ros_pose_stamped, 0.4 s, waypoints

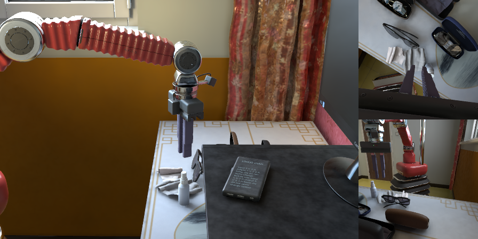R 484 573 888, -1 -1 -100, 94 -35 -1, 20. Camera 1230 -202 1441, -65 65 -39, 71 70 -1
pose: {position: {x: 0.4843, y: 0.5731, z: 0.8883}, orientation: {x: 0.822, y: 0.569, z: -0.007, w: 0.000}}
gripper: {position: 0.0199}

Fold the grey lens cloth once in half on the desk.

pose: {position: {x: 0.5167, y: 0.5749, z: 0.8756}, orientation: {x: 0.785, y: 0.620, z: -0.004, w: 0.003}}
